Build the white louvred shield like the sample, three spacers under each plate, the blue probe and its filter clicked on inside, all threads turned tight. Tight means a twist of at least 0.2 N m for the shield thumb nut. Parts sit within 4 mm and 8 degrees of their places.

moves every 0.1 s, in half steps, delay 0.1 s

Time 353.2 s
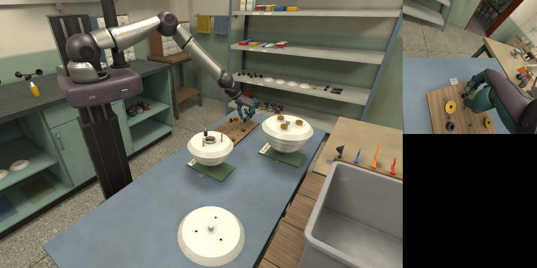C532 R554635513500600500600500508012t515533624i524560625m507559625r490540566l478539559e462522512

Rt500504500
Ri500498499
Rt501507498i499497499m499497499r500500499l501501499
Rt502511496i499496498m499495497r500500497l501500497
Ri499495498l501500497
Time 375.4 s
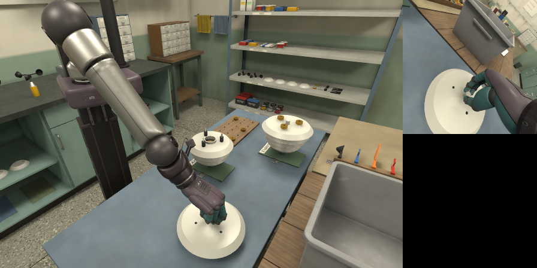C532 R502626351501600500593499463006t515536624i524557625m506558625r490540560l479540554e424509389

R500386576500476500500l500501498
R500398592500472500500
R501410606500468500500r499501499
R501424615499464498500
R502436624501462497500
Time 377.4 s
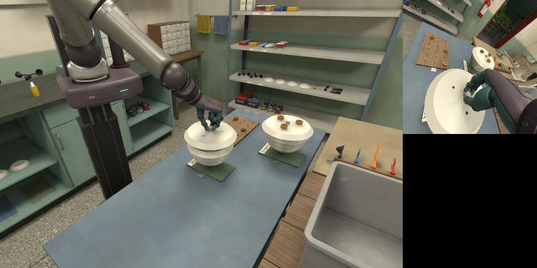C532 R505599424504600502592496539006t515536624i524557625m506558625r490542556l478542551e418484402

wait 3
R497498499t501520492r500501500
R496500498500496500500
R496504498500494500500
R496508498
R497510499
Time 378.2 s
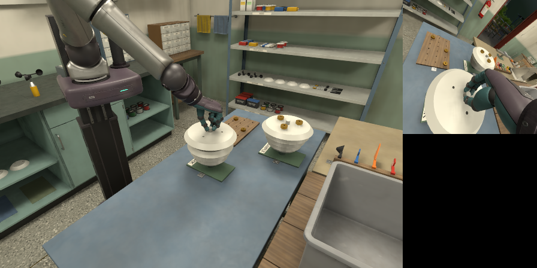C532 R505599423504600502591496541006t515536624i524557625m506558625r490543556l478542551e419485401

R498510501
R498508501
hold
hold
hold
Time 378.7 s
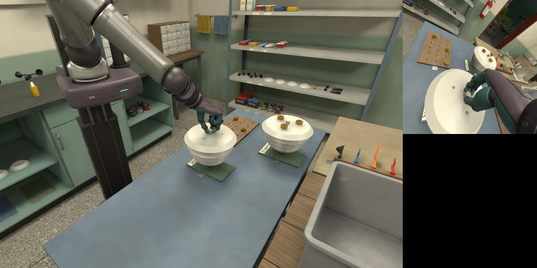C532 R505601423503600502591496541006t515536624i524557625m506558625r490543556l478542551e419486400

R496504500
R497510502
R497510502
R498506501
hold
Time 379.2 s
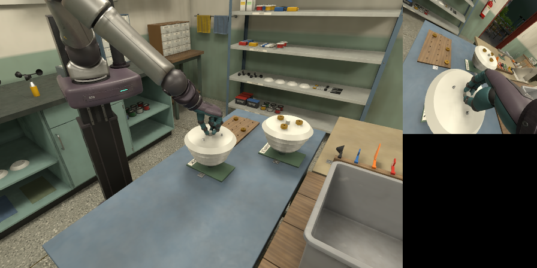C532 R505603423503600502591496541006t515536624i524557625m506558625r490543556l478542551e420488399

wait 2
Rt500515495i498492497m500492497
Rt500505498i499497499m500497499
Rt500499500i500501500m500501500
Rt500497500i500503500m500503500
Rt500497500i500504500m500504500
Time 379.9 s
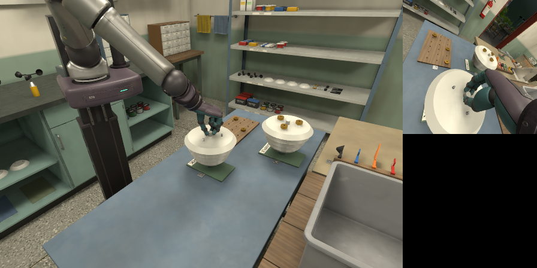C532 R505603423504600502591496541009t515534624i524558626m506559626r490543556l478542551e420488399

hold
Ri500502500r500499501l500499501
Rr500500503
R497496499t500498500i500502500m500502500r500499504l501498505
R497486499i500502500r500498507l501499503
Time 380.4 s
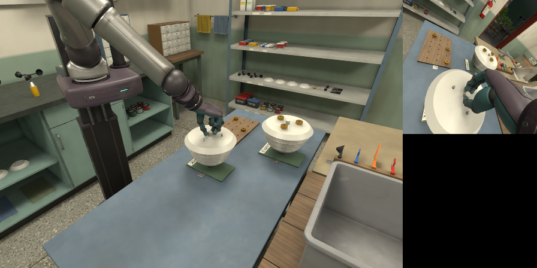C532 R505603423503600502591496541016t515531624i524562625m506563626r490542558l478541552e420488399

R499474503l501499505
R505464513r500499505l500499504
R514462529t500495500i500505500m500505500r500500502l500499504
R531468558t500493500i500507500m500507500r500500501l500500502
R548480583499500503500r500500501
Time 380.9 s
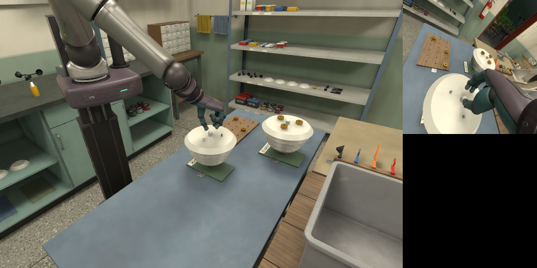C532 R507598425504600502591496541024t515527624i524567625m506567626r490540565l478539559e420484402

R560496604
R567510614
R567530614498502501500
R563546609498502501500
R558564601
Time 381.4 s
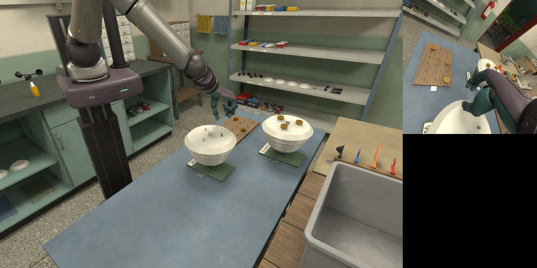C532 R521600449502600501591498541033t514523624i524571625m506571626r490540566l478539559e440483418

R553578592499500503500
R544596576
R536610562498500501500
R522614543
R513608527
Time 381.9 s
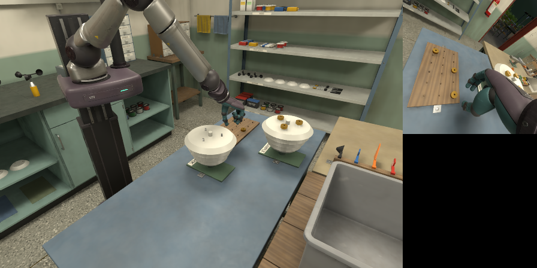C532 R531618464500600500591500541033t514523624i524571625m506571626r490540566l478539559e456494427

R503584514
R500558507
R499530503
hold
hold
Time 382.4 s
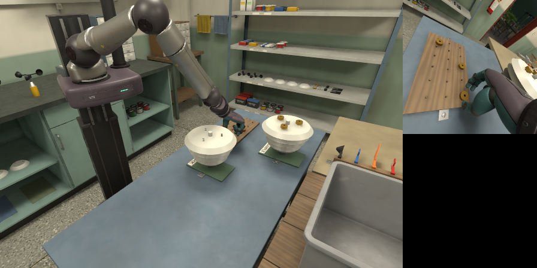C532 R532633467500600500591500541033t514523624i524571625m506571626r490540566l478539559e464509426

hold
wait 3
R497508502
R497518502t501506500i500494500m500494500
R497526502
R498524501t500505500i500494500m500494500
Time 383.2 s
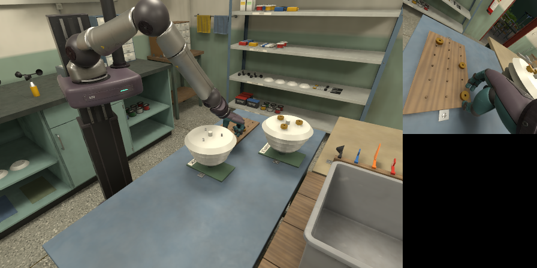C532 R532635467500600500591500540030t515524624i524570626m506570626r490540566l478539559e464511425

R496516500t500504500i500495500m500495500
Rt500503499i499498499m500498499
Rt501507498i499497499m500496498r500500498l501500499
Rt501511496i499496498m500495497r500500497l501500497
Rt501511497r500500497
